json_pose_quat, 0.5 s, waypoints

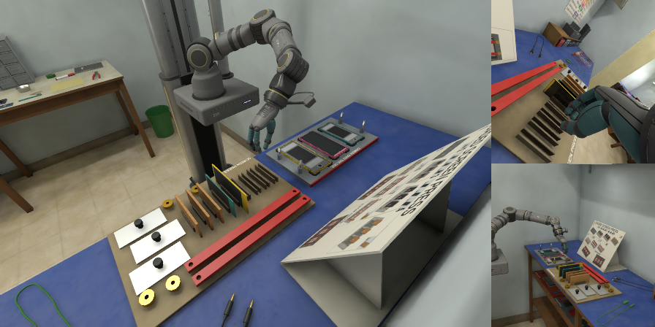R 541 -104 910, 4 -11 -99, 0 -99 11, 12, tips 13 27 105, 20 52 105, 5 51 105. Base. Camera 945 -419 1288, -64 41 -64, 60 80 -9
{"arm": {"position": [0.541, -0.104, 0.910], "rotation": [0.057, 0.998, 0.000, 0.019], "gripper": 0.012, "thumb": [0.013, 0.027, 0.105], "index": [0.020, 0.052, 0.105], "middle": [0.005, 0.051, 0.105]}, "base": [0.000, 0.000, 0.000]}

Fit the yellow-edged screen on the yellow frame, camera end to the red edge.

{"arm": {"position": [0.539, -0.219, 0.891], "rotation": [0.130, 0.991, 0.008, 0.003], "index": [0.020, 0.052, 0.106], "middle": [0.005, 0.052, 0.105]}}
